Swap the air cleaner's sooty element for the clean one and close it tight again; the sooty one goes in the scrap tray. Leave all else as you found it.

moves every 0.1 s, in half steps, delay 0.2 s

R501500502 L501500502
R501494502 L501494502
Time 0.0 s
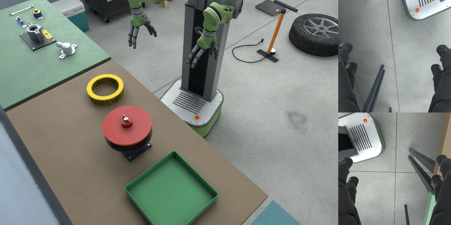C551 R466714554512599490427502432126t518426647i518574647m482574647r482426647e496680622 L544714512490599502583507556126t518574647i518426647m482426647r482574647e583679575

R501480502e500480500 L501478502e500480500
R500462500e500464500 L500462500e500464500
R500454500e500456500 L500456500e500456500
R501460502e500460500 L501460502e500460500
R501472502e501472502 L501472502e501472502
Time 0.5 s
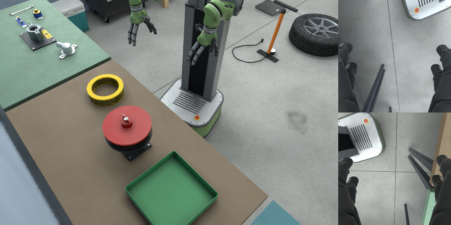C551 R466708554512599490427502432126t518426647i518574647m482574647r482426647e496676622 L544708512490599502583507556126t518574647i518426647m482426647r482574647e583675575

hold
hold
hold
hold
hold
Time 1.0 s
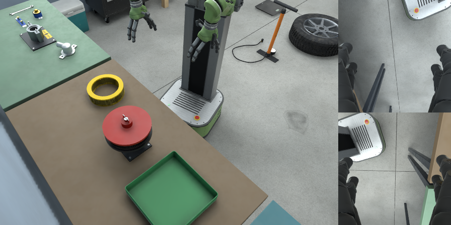C551 R466704554512599490427502432126t518426647i518574647m482574647r482426647e496670622 L544704512490599502583507556126t518574647i518426647m482426647r482574647e583669575

B502503499
B506508496
B512515493
B518522490
B523528487
B528534484
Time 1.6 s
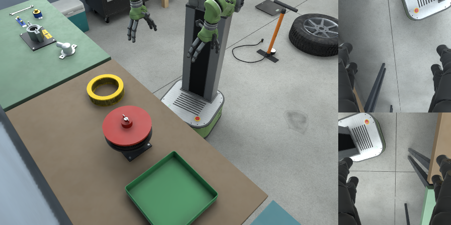C551 R467704553512599490426502432126t518426647i518574647m482574647r482426647e498670619 L544703510490600502583507555126t518574647i518426647m482426647r482574647e584669571

B532540481
B536544479
B539547477
B542551476
B544554475
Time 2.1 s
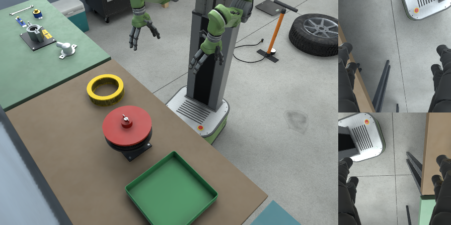C551 R471704534511599489422502437126t518426647i518574647m482574647r482426647e506670599 L546704487490599503587507550126t518574647i518426647m482426647r482574647e589669546

B545556474
B546556473
B546556473
B546555474
B544553475
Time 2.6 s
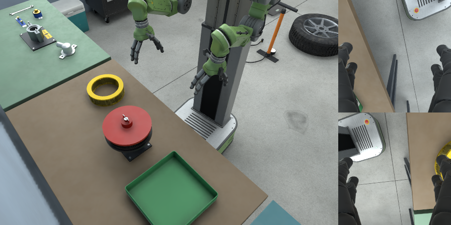C551 R476704507510599488417502445126t518426647i518574647m482574647r482426647e516670568 L545704452490599504591507541126t518574647i518426647m482426647r482574647e594669508

B542551476
B539547477
B536544479
B532539481
B527534484
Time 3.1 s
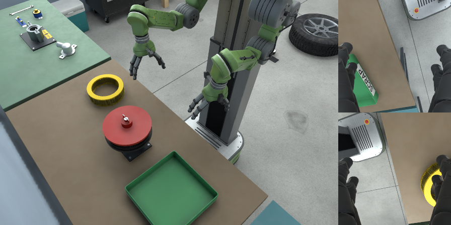C551 R477704479509599488412502452126t518426647i518574647m482574647r482426647e523670537 L541704419491599505594507533126t518574647i518426647m482426647r482574647e595669470

B522527487
B517521490
B512515493
B506508496
hold
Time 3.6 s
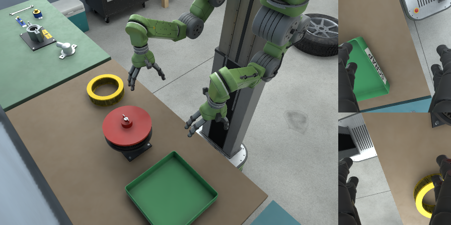C551 R477704462508599487410502457126t518426647i518574647m482574647r482426647e526670518 L538704399491599505596507528126t518574647i518426647m482426647r482574647e594669447

hold
hold
hold
hold
hold
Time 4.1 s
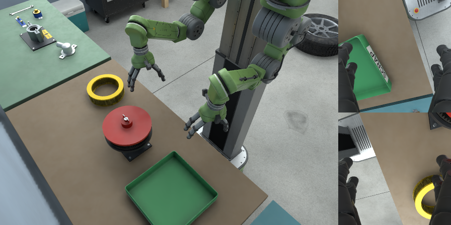C551 R477704462508599487409502458126t518426647i518574647m482574647r482426647e526670516 L537704398491599505596507527126t518574647i518426647m482426647r482574647e594669444

R488492496499484506500t500505500i500495500m500495500r500505500 L484494502498518504500t500494500i500506500m500506500r500494500
R474484494496466512500t500511500i500489500m500489500r500511500 L465488505493536507500t500489500i500511500m500511500r500489500e487516485
R458478493495450518500t500511500i500489500m500489500r500511500 L447482508488554511500t500488500i500512500m500512500r500488500e478520476
R449474490497440520500t500510499i500489499m500489499r500511499e489496491 L434478507484566512500t500491500i500511500m500511500r500489500e474514474
R443472489499434523500t500507500i500489500m500489500r500511500e465510471 L429476506482572510500t500494500i500511500m500511500r500489500e469504473
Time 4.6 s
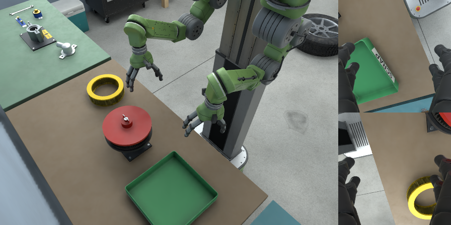C551 R474702461506599487415498448121t518432647i518568647m482568647r482432647e525669515 L533703397489599504598510515120t518568647i518432647m482432647r482568647e592670443

R442472487500432524500t500505500i500489500m500489500r500511500e461520469 L429478506483574507500t500495500i500511500m500511500r500489500e463502472
R441472485500432524500t500505500i500488500m500488500r500512500e464508474 L427476507485574506500t500495500i500511500m500511500r500489500
R444470486502432523500t500506500i500489500m500489500r500511500e468498476 L427474507483574504500t500493500i500511500m500511500r500489500e453492475
R445474488503432525500t500508500i500489500m500489500r500511500e467500477 L428478509483574504500t500492500i500511500m500511500r500489500
R443476489506434525500t500508500i500488500m500488500r500512500e468502479 L428478509484574502500t500492500i500511500m500511500r500489500e445492478
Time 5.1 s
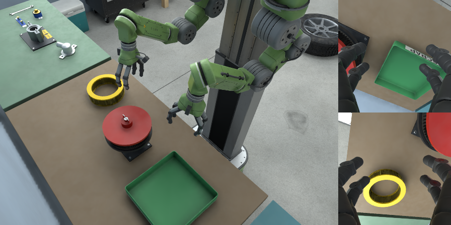C551 R459696457494599485460484410091t518444647i518551647m482551647r482449647e516670508 L515697399483599499586514451091t518556647i518449647m482449647r482551647e583671436

R443478489508434526500t500509500i500488500m500488500r500512500 L428476509484572499500t500492500i500512500m500512500r500488500e439484479
R443482489510434527500t500509500i500494500m500494500r500510500 L427478507485572496500t500491500i500512500m500512500r500488500e437478481
R445486488508438526500t500509500i500495500m500495500r500505500e474502484 L427480507485574496500t500491500i500512500m500512500r500488500e437472483
R449496490509444523500t500510500i500496500m500496500r500503500e475508486 L427480507487574495500t500490500i500506500m500506500r500494500e432472484
R463506492509454520500t500502500i500495499m500495499r500505499e484512492 L427482507490574492500t500488500i500505500m500505500r500495500e427468483
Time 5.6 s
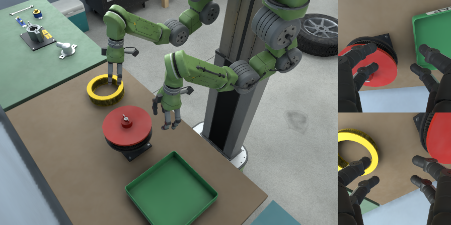C551 R443690454482597484523488403062t518457647i518535647m482535647r482466647e508668503 L495692401483598497536503407062t518544647i518466647m482466647r482534647e568667430

R479512495508466514500t500510498i500482496m500482496r500518496 L426482506491574491500t500488500
R494510499503482508500t500504500i500499500m500499500r500501500 L426484506493574490500t500494498i500512497m500512497r500488497
Rt500508499i500493499m500493499r500506499 L427486507495574489500t500498500i500501500m500501500r500499500
Rt500500501i500508502m500508502r500491502 L431492507496570488500t500499500
L436498506499566488500i500495501m500495501r500505501
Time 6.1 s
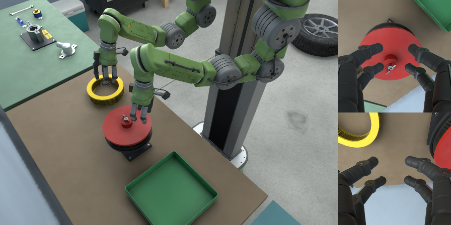C551 R434691452474595482557500418038t518469646i518523645m482523645r482478645e505670501 L475687403490599498469495405036t518527647i518475647m482475647r482525647e549656426

L451506503500554490500
Rr500497500 L470512502501538494500t500499500
L490512500500520497500
hold
hold
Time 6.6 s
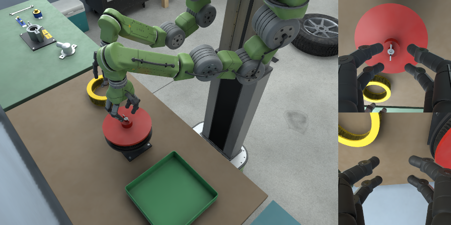C551 R433691452474595482557500418045t518469647i518530647m482530647r482470647e505671501 L460688404500600500425500434036t518526647i518474647m482474647r482526647e532645424

hold
hold
hold
hold
hold
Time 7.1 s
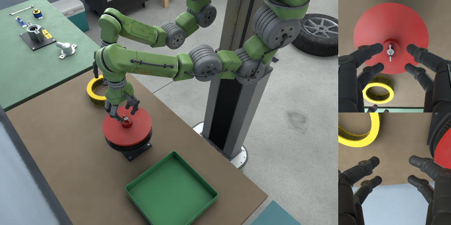C551 R434691452474595482557500418045t518469647i518530647m482530647r482469647e505671501 L460688404501600500423501436036t518526647i518474647m482474647r482526647e532645424

L503498500
hold
hold
L504514512t500494500i500506500m500506500r500494500e503508505
R503498500 L503532522500498503500t500489500i500511500m500511500r500489500e507518510
Re499498498 L505542521t500494499i500509498m500509498r500491498e507530510
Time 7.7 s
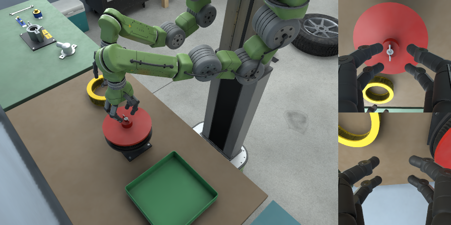C551 R434691452474595482557500418045t518469647i518530647m482530647r482469647e505671501 L460688404501600500423501436036t518526647i518474647m482474647r482526647e532645424

L505540514t500499500i500501500m500501500r500499500
L503538508t500497500i500503500m500503500r500497500
L502532503t500491497i500511496m500511496r500489496
L503518500t500499500i500501500m500501500r500499500
Lt500497499i500505499m500505499r500495499
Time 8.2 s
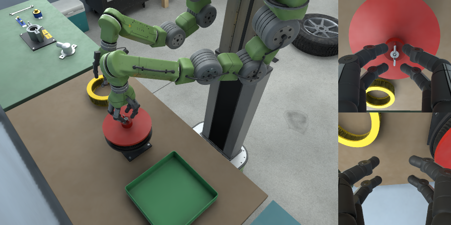C551 R434691452474595482557500418045t518469647i518530647m482530647r482469647e505670501 L460698408500600500424500435020t518518646i518482646m482482646r482518646e534652426

Lt500491497i500513495m500513495r500487495
L503498500t500499500i500502500m500502500r500498500
Lt500503502i500496502m500496502r500504502
Lt500500501i500502500m500502500r500497500
Lt500488495i500517492m500517492r500483492
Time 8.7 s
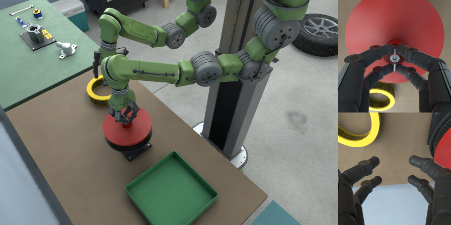C551 R434691452474595482557500418045t518469647i518530647m482530647r482469647e505670501 L460701408499600500424500435001t518509644i518492644m482492644r482509644e534653426

Lt500478488i500530482m500530482r500470482
Lt500480488i500530481m500529481r500470481
Lt500482490i500528483m500528483
L503496500500498500500r500471482
L503496500500490500500
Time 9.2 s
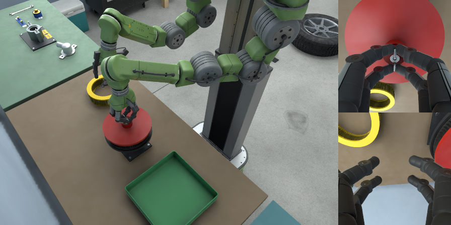C551 R434691452474595482557500418045t518469647i518530647m482530647r482469647e505670501 L460701408500600500424500435000t518507644i518493644m482493643r482507644e534654426

L503496500500476500500
L503496500500460500500
L503498500500446500500t500480489i500526484m500530481r500473483
L503498500500432500500
L503498500500420500500
